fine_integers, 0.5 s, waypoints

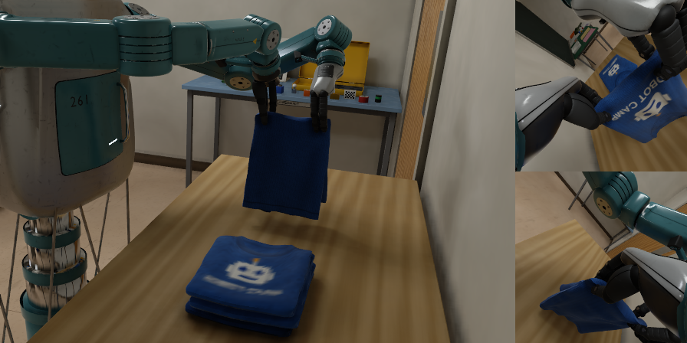R 428 244 261, 9 1 -100, -14 99 0, 5, tips 15 38 123, 21 57 125, 5 59 125. L 554 262 260, 9 1 -100, -14 99 0, 1, tips 17 -40 124, 21 -57 126, 4 -55 125. Base. Camera 814 -820 535, -33 88 -34, 93 37 7
42812,24364,26106,-2190,30403,58,514,1541,3775,12299,2089,5670,12470,481,5907,12490,55413,26239,26034,-2176,30438,74,139,1718,-3976,12359,2118,-5719,12566,411,-5511,12489,0,0,0

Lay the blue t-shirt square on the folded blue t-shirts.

42811,24361,26145,-2199,30400,53,0,1968,7140,10558,1956,3334,11337,474,4644,11926,55405,26259,26049,-2186,30437,77,0,2083,-7585,10344,1878,-3058,11227,527,-4329,11825,1824,-12920,0
